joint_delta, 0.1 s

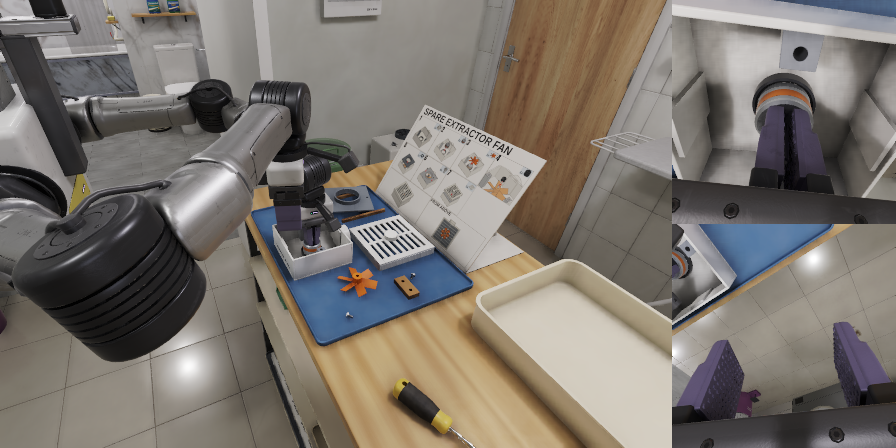R joints 123 60 -107 115 -70 94 -106, 439 -301 258, 0 0 -100, -35 -94 0, 70. L joints 95 -9 -109 64 104 -75 -23, 539 -139 58, 0 0 -100, -100 6 0, 5. Torso joints 380. Base. Camera 282 -810 598, 36 74 -57, 90 -43 1

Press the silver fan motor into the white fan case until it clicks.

L495499498499496503501495
